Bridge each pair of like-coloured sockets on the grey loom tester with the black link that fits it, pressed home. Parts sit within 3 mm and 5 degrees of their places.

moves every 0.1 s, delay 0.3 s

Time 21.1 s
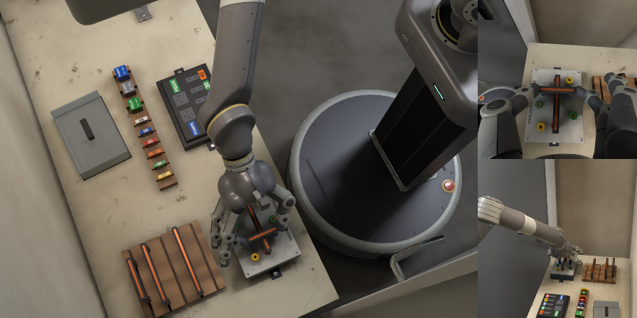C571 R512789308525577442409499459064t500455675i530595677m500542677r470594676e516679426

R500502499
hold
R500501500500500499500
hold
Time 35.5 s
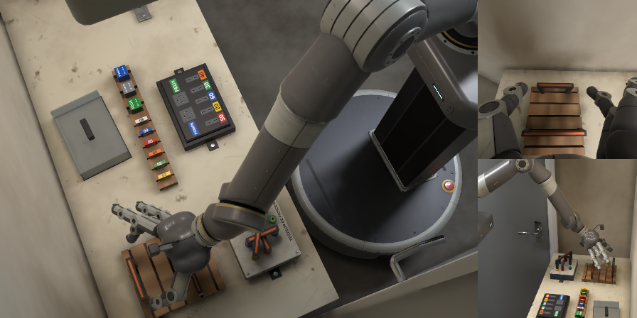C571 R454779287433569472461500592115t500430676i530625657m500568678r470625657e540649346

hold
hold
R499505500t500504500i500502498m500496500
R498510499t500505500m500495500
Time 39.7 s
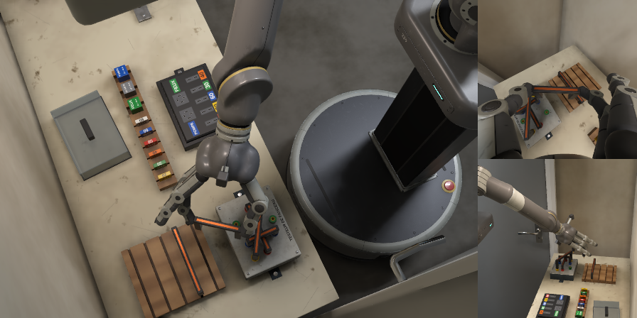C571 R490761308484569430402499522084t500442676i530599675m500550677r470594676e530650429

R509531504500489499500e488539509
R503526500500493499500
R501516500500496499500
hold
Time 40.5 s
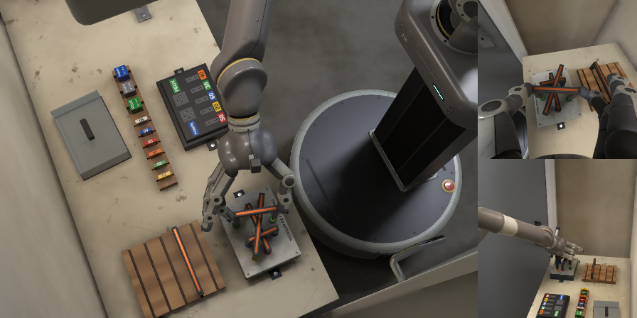C571 R508776318512569428401501484084t500442676i530599675m500550677r470594676e527675446

R500502499
R500503499
R500504499
R500505500
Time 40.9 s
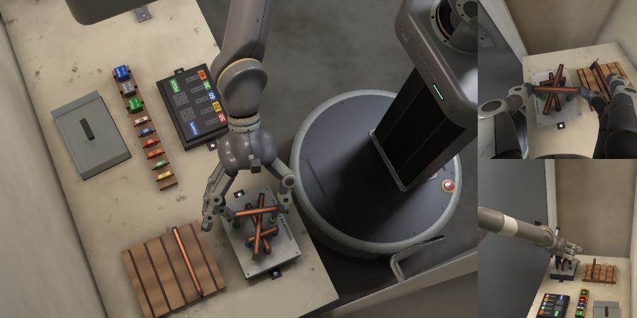C571 R508776318512569429401501484084t500442676i530599675m500550677r470594676e527675446

R500506500
R500506500
R500505500
R500505500
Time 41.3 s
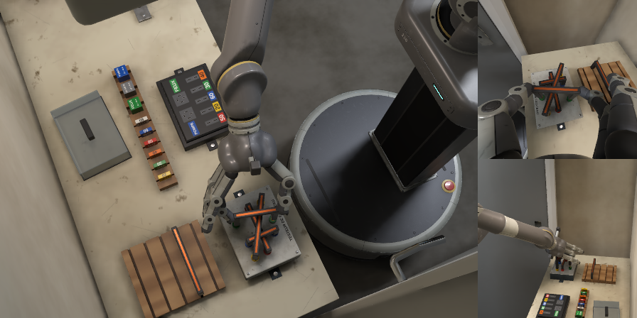C571 R508778317512569429401501484084t500442676i530599675m500550677r470594676e526676445

R500505500
R500505500
R500505500
R501507500
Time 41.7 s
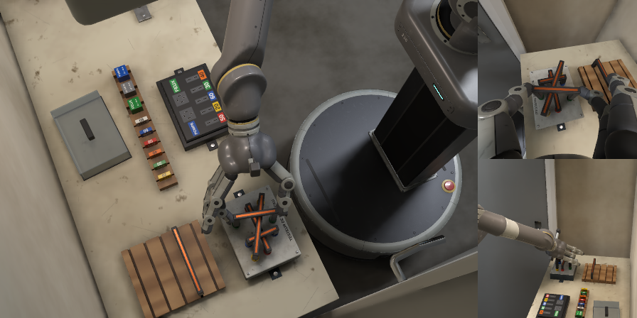C571 R508780317512569428401500484084t500443676i530599675m500550677r470594676e525678445

R500509500
R500511500
R500513500
R500515500
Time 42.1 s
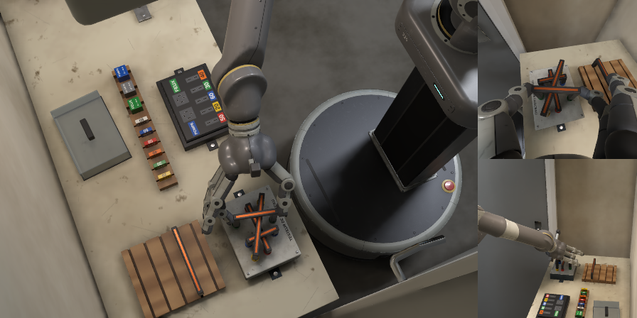C571 R508781317512569428401500484084t500443676i530599675m500550677r470594676e525679445

R499501499
hold
R500502499
hold
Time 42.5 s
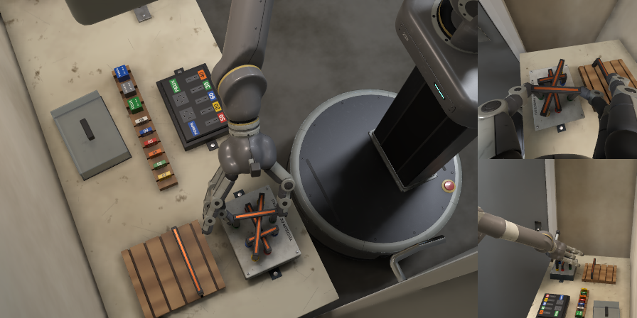C571 R508782317512568428401500484084t500443676i530599675m500550677r470594676e525680445

hold
hold
R500500500
R500498500
hold
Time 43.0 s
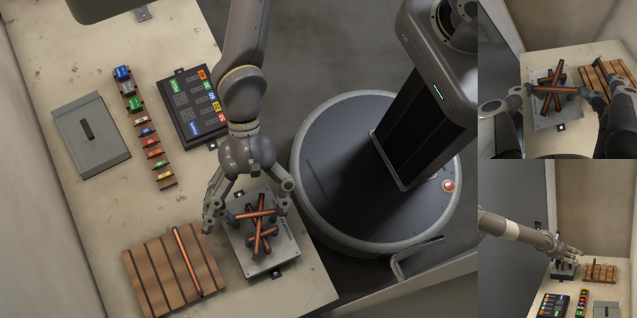C571 R508782317512569428401500484084t500442676i530599675m500550677r470594676e525679445

hold
R500499500t500526497i500499500m500462492
R500500500t500501500i500499500m500499500
Rt500499500i500501500m500501500
Rt500498500i500501500m500502500
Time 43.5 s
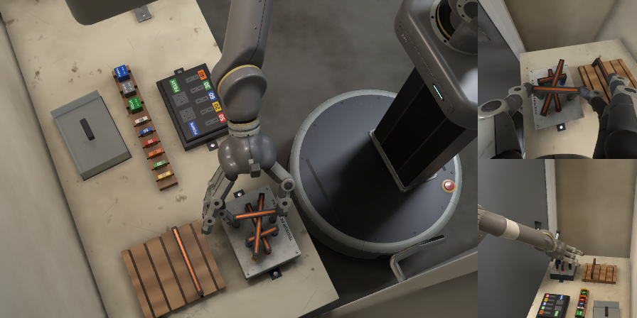C571 R508781317512569429401500484084t500442676i530599675m500550677r470594676e525678444

Rt500497500m500502500
R500499500t500491500i500507496m500511500r500509496
R501490500t500478500i500514491m500525500r500519490
R501480501t500471500i500515491m500529500r500520489
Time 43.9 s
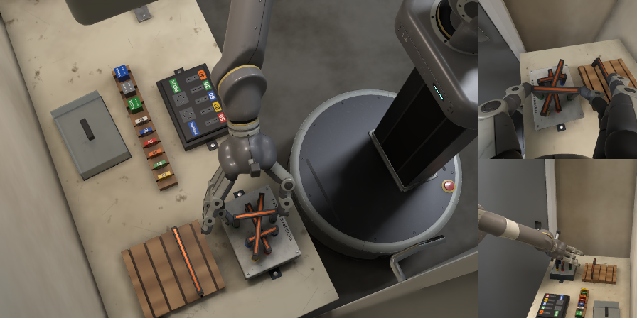C571 R508781317512569428401500484090t500440676i530599675m500552677r470594676e525678444

R502471506t500480501i500514490m500528500r500517489
R505466512t500489500i500513490r500512491
R509467523500500500500t500495499i500510492r500508493
R512472532m500501500r500506495
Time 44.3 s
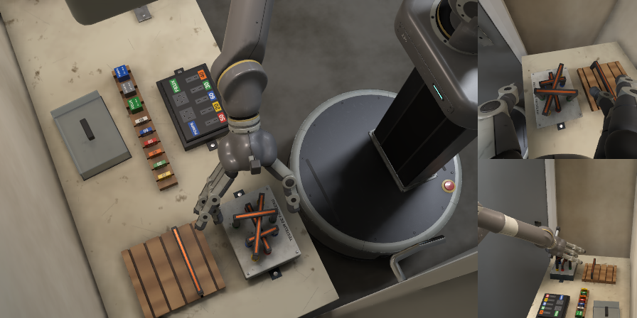C571 R508775318512569429401500484140t500416677i530613667m500579678r470613666e526675445

R513479534t500497499
R512485531i500501499r500504496
R509490523r500503497
R506493516
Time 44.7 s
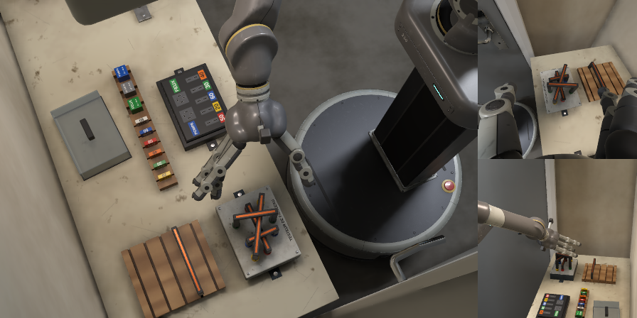C571 R511763327511569429401500485153t500409676i530624658m500591678r470621660e537665454

R504497508i500502498r500504496
hold
hold
R499500500
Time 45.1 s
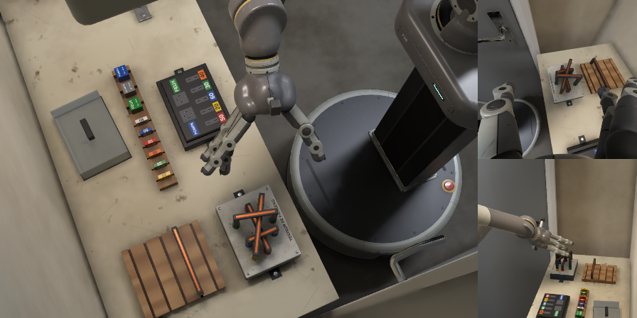C571 R516758338511569429401500485153t500407675i530623659m500590678r470622660e548662464

Rr500503497
hold
hold
hold
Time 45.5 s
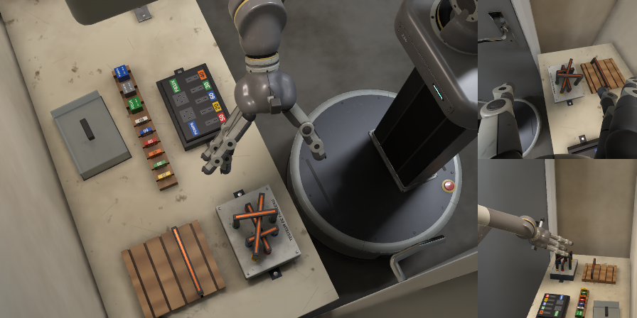C571 R516758338512569429401500484153t500407675i530623659m500590678r470622660e549662464

hold
hold
Rr500503497
hold
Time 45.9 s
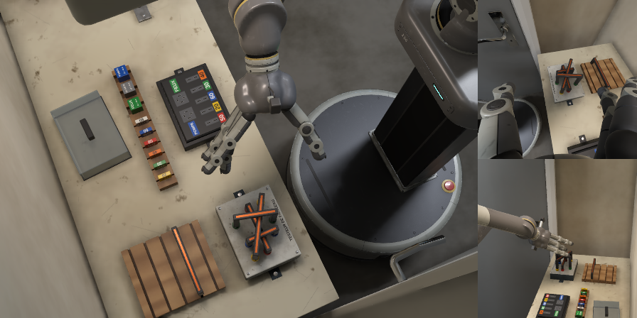C571 R516758338512569429401500484153t500407675i530623659m500590678r470621660e549662464

hold
Rr500503497
hold
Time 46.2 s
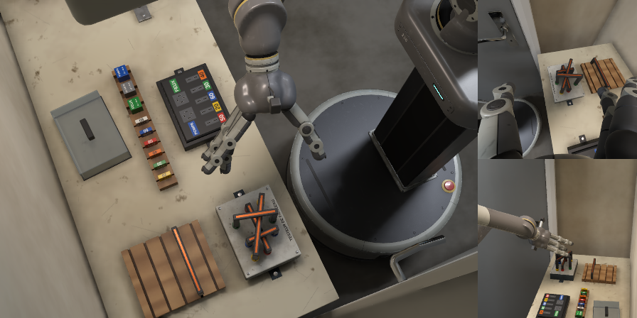C571 R516758338512569429401500484153t500407675i530623659m500590678r470621661e549662464

hold
Rr500503497
hold
Rr500503497
Rr500503497
Rr500503497
hold
Rr500505496
Rr500506495
hold
Rr500505496
Rr500505496
Rr500505496
Rr500503497
hold
Rr500502498
done
